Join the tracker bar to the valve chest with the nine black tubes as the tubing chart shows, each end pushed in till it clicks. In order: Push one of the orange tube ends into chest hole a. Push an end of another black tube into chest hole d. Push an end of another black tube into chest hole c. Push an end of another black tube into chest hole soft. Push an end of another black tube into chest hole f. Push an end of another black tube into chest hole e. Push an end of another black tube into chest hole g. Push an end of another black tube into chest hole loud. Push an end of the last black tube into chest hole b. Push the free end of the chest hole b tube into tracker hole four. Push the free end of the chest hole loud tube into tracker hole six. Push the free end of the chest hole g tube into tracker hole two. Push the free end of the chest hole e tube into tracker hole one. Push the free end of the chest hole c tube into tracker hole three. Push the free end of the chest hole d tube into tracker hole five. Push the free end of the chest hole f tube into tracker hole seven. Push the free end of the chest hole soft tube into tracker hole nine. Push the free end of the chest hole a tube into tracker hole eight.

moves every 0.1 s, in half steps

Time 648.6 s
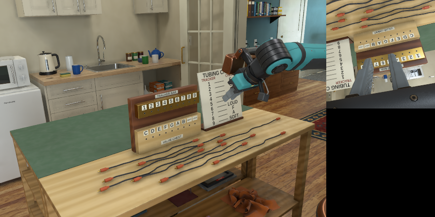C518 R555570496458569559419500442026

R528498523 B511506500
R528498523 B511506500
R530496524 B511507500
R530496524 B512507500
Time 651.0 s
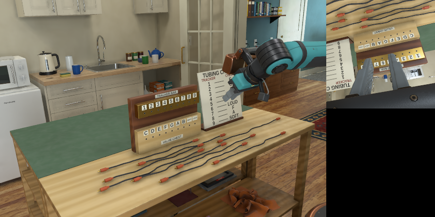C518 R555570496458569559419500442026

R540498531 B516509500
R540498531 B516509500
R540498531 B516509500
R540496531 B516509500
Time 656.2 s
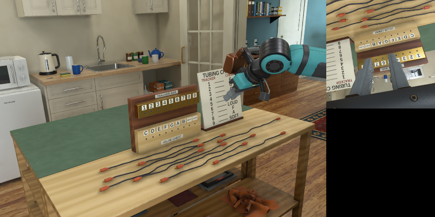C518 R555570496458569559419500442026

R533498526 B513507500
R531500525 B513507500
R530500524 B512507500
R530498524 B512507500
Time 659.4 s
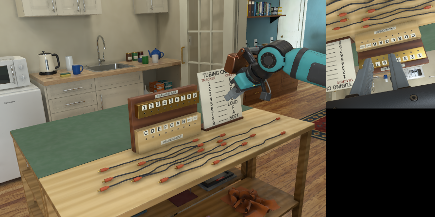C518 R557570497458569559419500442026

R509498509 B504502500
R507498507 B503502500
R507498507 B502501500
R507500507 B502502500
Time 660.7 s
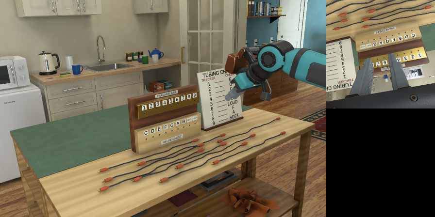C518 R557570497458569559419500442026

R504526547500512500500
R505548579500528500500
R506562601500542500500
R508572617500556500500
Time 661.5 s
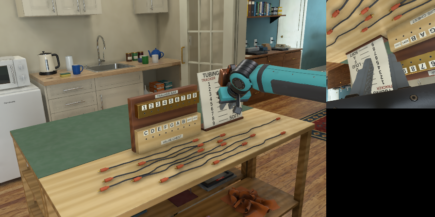C518 R559589526491569572401500489026

R507572617502572498500
R508572615504572498500
R509574614504572500500
R510576614504572500500
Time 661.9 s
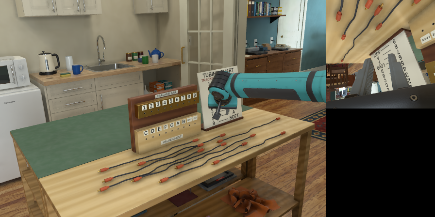C518 R560599542515568571402500521026

R508578613502572500500
R508580615501572497500
R508586614501572497500
R509590609501568497500
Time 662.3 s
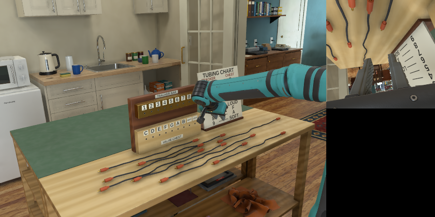C518 R561613562544568559420500560026

R509592595502562499500
R507582572502550499500
R506570547501536499500
R506546524501522499500
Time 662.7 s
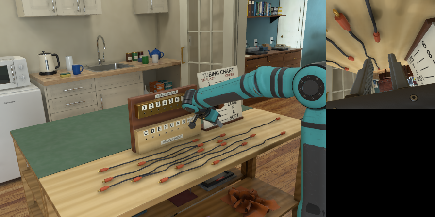C518 R562626573558567545438500579026

R504526511
hold
hold
R501500498
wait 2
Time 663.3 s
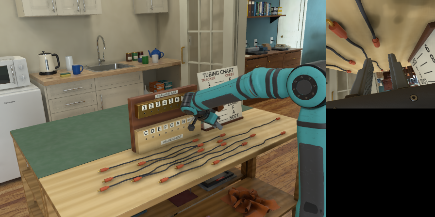C518 R562628574560567544441500581026

hold
hold
R502496494
hold
hold
R502498497
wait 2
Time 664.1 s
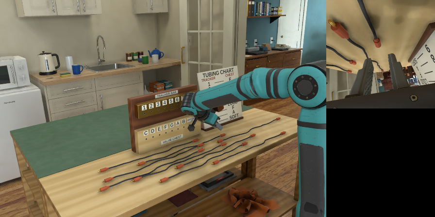C518 R562628573560567544441500581026

hold
R518522509500502500500
R533546516500504500500
R542560523
R538554520500504500500
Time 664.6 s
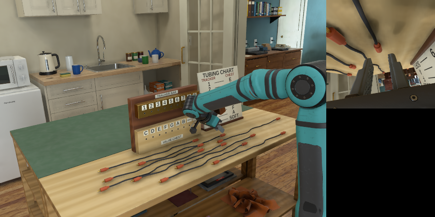C518 R565634575560567543442500582026

R528538512
R515522506
hold
hold
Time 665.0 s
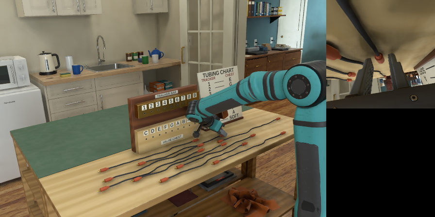C518 R568639577561567542443500582026

hold
hold
R501498498500500500474
hold
hold
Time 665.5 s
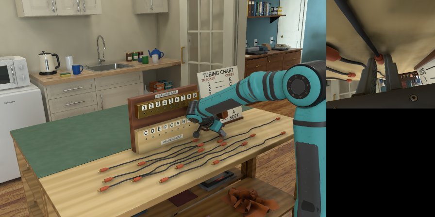C518 R568639577561567542443500582012

hold
R504496498
R502492497
R503476495
R502454494
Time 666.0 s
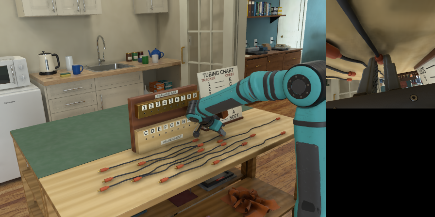C518 R568638577561567542443500582011

R503422499500496500500
R504390512501484498500
R505362531502470497500
R506342549504456498500
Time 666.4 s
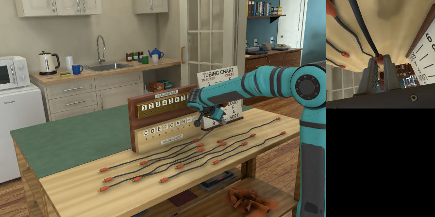C518 R569622579557567548436501577011

R509334563505444497500
R510330573505436497500
R510334574507430496500
R512338575507428496500
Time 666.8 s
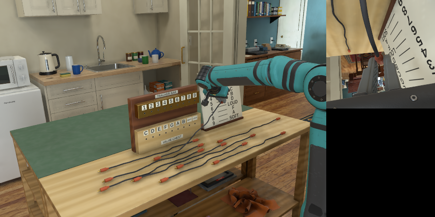C518 R570597590540565565414501552011

R515342572509426499500
R515346569509426500500
R519346566509426501500
R521348561510428499500
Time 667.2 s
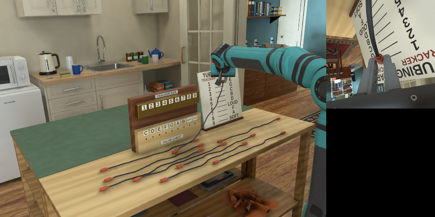C518 R571577600516563576402500520011

R526348558510430500500
R530350555510432501500
R533348553508432502500
R538346555508434503500
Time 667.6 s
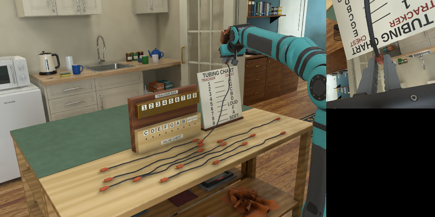C518 R576551610484560578402500480011

R539340557508434503500
R542340562507438504500
R537356559507444505500
R526402544505456502500
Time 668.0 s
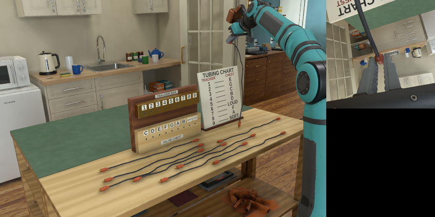C518 R582528619459558571414500450011

R508460518504468502500
R483532478500482500500
R462584443498492499500
R444616413495498497500
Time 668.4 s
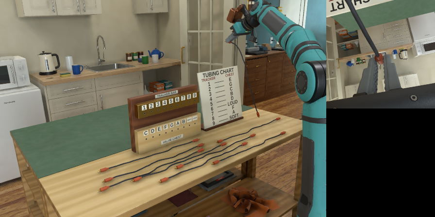C518 R579532617451557566419500441011

R435626398495500496500
R431626390494500495500
R429624387492500494500
R427620383492500494500
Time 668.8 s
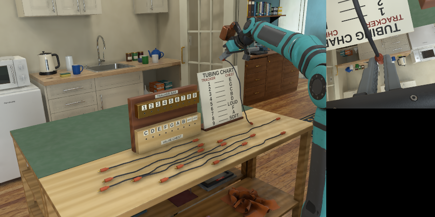C518 R570549603453559565419500441011

R424616380491500496500
R422614379492498497500
R421614381492498497500
R420614383494498495500
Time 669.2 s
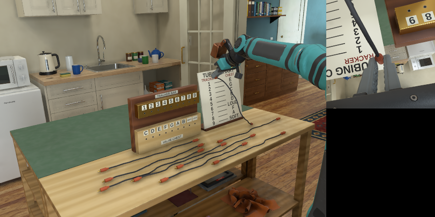C518 R556570583454563563419500441011

R419614384494500495500
R417614387494500495500
R416618392
R415622399
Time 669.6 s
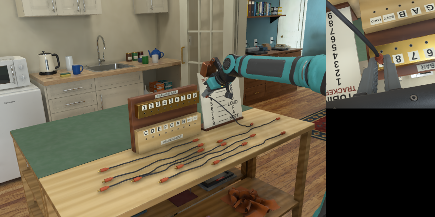C518 R542588566456566561419501441011

R412628409496498499500
R412636427497498500500
R412640448
R415634478
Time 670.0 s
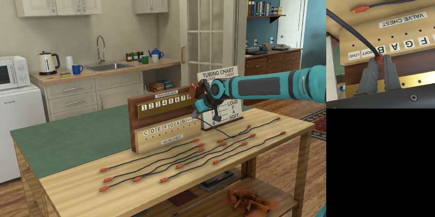C518 R530606556456567560419500441011

R423618501
R436590520
R453562527
R471534523
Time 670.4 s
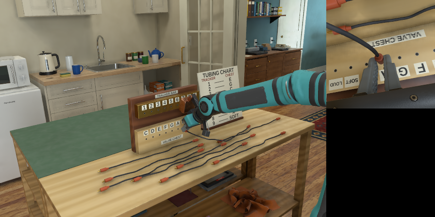C518 R519623557456567560419500441011

hold
R496502505
hold
hold
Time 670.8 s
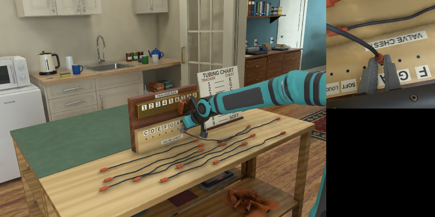C518 R517625559456567560420500441011

hold
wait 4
R500498503
R498498509
R496498512
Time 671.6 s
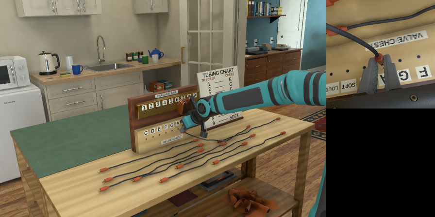C518 R517625559456567560420500441011

R498496513
R496496512
R496496512
R493496512
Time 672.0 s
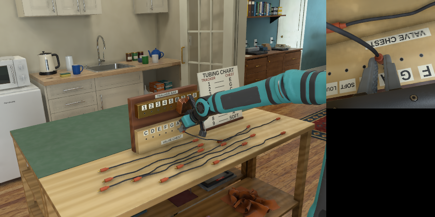C518 R516625562456567560420500441011

R492496511
R492496511
R492498511
R492498514
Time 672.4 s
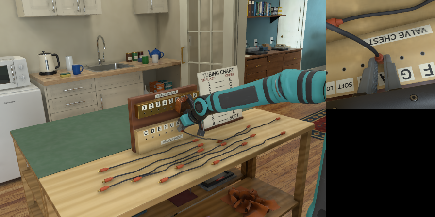C518 R515625563456567560420500441011

R492498514
R493498512
R494498511
R498498506
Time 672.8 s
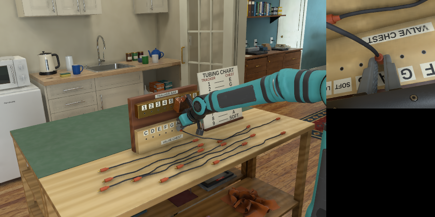C518 R513625565456567559420500440011

R503498500
hold
hold
R503498500500500500515
